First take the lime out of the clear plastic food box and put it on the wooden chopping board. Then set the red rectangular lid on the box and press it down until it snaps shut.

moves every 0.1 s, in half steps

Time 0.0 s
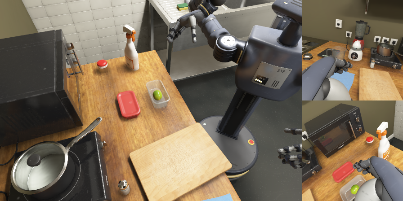C550 R532614429474562426415521548096t515488623i521606624m504606625r487607622l472604602e564620522 L602630317432565533561524576096t515512623i521394624m504394625r487393622l472396602e701668318

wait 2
Ri501500500r500489501l500498501
Ri502500500m501500500r500458494l502476507
Ri502500500m502500500r502437467l506446496
Rm502500500r503450448l507439468
Rr502478457l505462455
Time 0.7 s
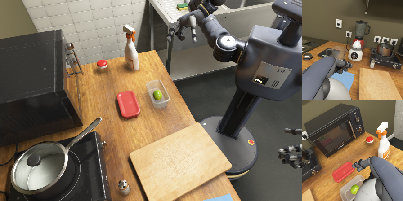C550 R532614429474562426415521548096t515488623i523605624m506606625r489543590l477549597e564620522 L602630317432565533561524576096t515512623i521394624m504394625r487393622l472396602e701668318

Rl501489465
Rl500501487
Rr500500498l501500496
R497502498503500499500r500500498l501500498
R492506493505502498500r500500498
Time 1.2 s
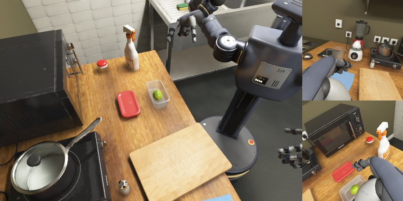C550 R532614429474563426415521548096t515488623i523606624m506606625r490539569l479538562e563620521 L602630317432565533561524576096t515512623i521394624m504394625r487393622l472396602e701668318

R484514488511506497500r500500498
R474522481516508495500l500501499
R466530474523510492500
R461538471525512491500r500501499l500501499
R459544470528514491500
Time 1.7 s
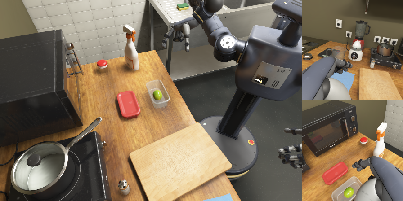C550 R526620425473574438419517556096t515488623i523606624m506606625r490540567l479539561e560605515 L602630317432566533561524576096t515512623i521394624m504394625r487393622l472396602e701668318

R461548471530514492500
R465552473530514492500
R468558475528514491500
R470562476528514491500
R473564475530514492500
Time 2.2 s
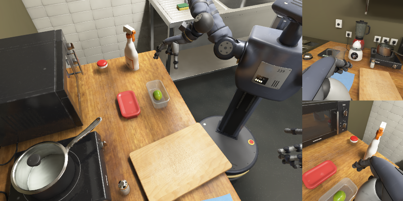C550 R516635419473589464429507570096t515488623i523606624m506606625r490540566l479539560e550586496 L602630317432566533561524576096t515512623i521394624m504394625r487393622l472396602e701668318

R474568476530514492500
R478572478528514491500
R480570482525514491500
R485564487525512493500
R490550490519508495500
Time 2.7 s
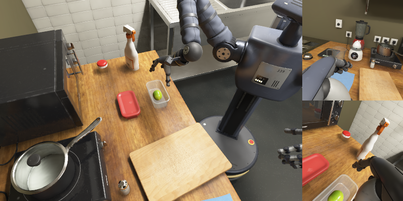C550 R510655414479598495439491579096t515488623i523606624m506606625r490540566l479539560e538578469 L601630317432566533561524576096t515512623i521394624m504394625r487393622l472396602e701668318

R493532492511504497500
R497518496505502498500
hold
hold
hold
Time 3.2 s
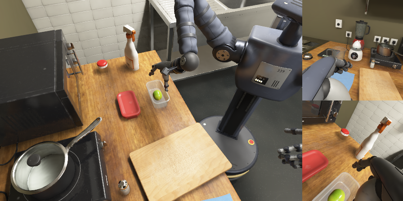C550 R509660413480598501441487579096t515488623i523606624m506606625r490540566l479539560e535578462 L602630317432566533561524576096t515512623i521394624m504394625r487393622l472396602e701668318

hold
R499512502505504498500t500505501i500492501m500495500
R499528502511506497500
R497548501517508494500t500505501i501493500m500495500
R496566503523512492500t500507500i501495500m500495500
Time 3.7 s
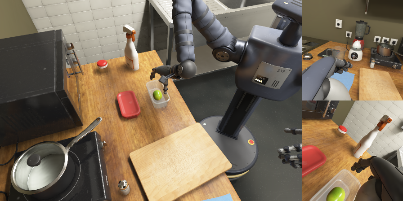C550 R509666414483598509443483580091t515493624i523597625m506601625r490540566l479539560e532579455 L602630317432566533561524576096t515512623i521394624m504394625r487393622l472396602e701668318

R497576505520510493500i500495500m500495500e451548440
R496576507512506495500t500505500i500494500m500495500e448558462
R495568509t500506500i500494500m500495500e465546473
R496556507t500506500i500494500m500495500e479530477
R500540504500500500500t500506500i500494500m500495500
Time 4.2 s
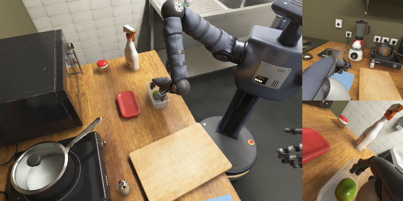C550 R508684416487597520447476581073t515503624i524588625m506593625r490540566l479539560e522590443 L601630317432566533561524576096t515512623i521394624m504394625r487393622l472396602e701668318

R501524503t500506500i500494500m500495500
Rt500506500i500495500m500495500
R499502502t500505500i500495500m500495500
Rt500505500i500495500m500495500
Rt500505500i500495500m500495500
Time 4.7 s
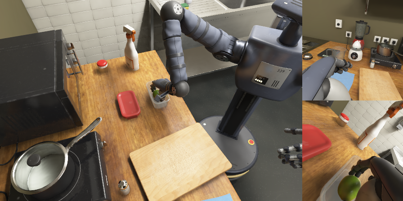C550 R508687416487597520447476581056t515511624i524579625m506585625r490540566l479539560e521592442 L602630317432566533561524576096t515512623i521394624m504394625r487393622l472396602e701668318

Ri500495500m500495500
Rt500499500i500501500m500495500
Ri500501500m500495500
Rm500495500
Rm500495500
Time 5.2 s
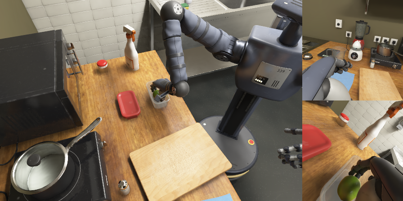C550 R508687416487597520447476581053t515510624i524579625m506578625r490540566l479539560e521592442 L602630317432566533561524576096t515512623i521394624m504394625r487393622l472396602e701668318

Rt500506500i500498500m500499500r500500499l500500499
Rt500513500i499494500m500497499r500500497l500500497
Rt501519498i499492499m500494498l501500497
Ri499492499m500491498r500500497
R500500500t501518497i499490498m500489497r500500497l501501497
hold
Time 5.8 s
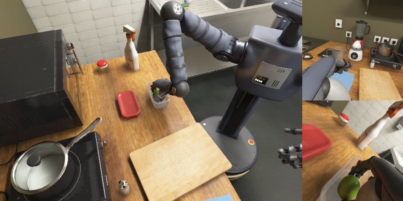C550 R508688416487597520447476581047t515514624i524577625m506577625r490540562l479540556e521592442 L602630317432566533561524576096t515512623i521394624m504394625r487393622l472396602e701668318

Rr500500497l500500498
R500498500m500491498r500500497l500500498
R501488498
R504474497r500501497l500501498
R505452496499498502500
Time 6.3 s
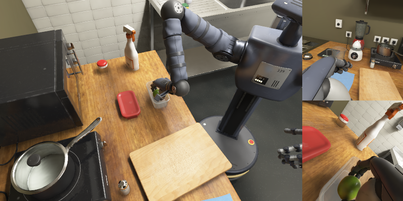C550 R508685416487597520447476581047t515514624i523576625m506576625r490540558l479540553e522590443 L601630317432566533561524576096t515512623i521394624m504394625r487393622l472396602e701668318

R507434492496492503500
R509424484490484501500r500501499l500501499
R513428477485478503500
R518444464483474506500
R521464450481470505500t500518497r499501499l500500499
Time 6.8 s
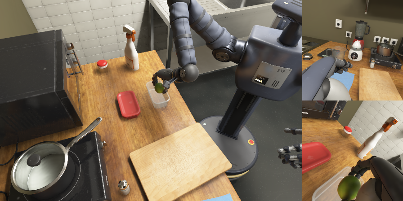C550 R510668410482598508435482574047t515514624i523576625m506576625r490542557l478542551e529583454 L602630318432565533561524576096t515512623i521394624m504394625r487393622l472396602e701668318

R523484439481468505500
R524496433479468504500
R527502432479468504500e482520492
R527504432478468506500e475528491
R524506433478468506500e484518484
